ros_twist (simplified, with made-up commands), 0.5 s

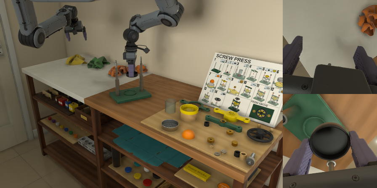R 440 -82 172, -1 0 -100, -98 -18 1, 66. L 608 324 320, 54 16 -83, 31 -95 2, 94. Base. Camera -896 -480 648, 89 23 -40, 24 -97 -2

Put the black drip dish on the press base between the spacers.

right_twist: {linear: {x: 0.083, y: 0.056, z: -0.161}, angular: {x: 0.00, y: 0.00, z: -0.68}}
right_gripper: {position: 0.056}
left_twist: {linear: {x: 0.000, y: 0.000, z: 0.000}, angular: {x: 0.00, y: 0.00, z: 0.00}}
left_gripper: {position: 0.094}
cmd_vel: {linear: {x: 0.000, y: 0.000}, angular: {z: 0.000}}
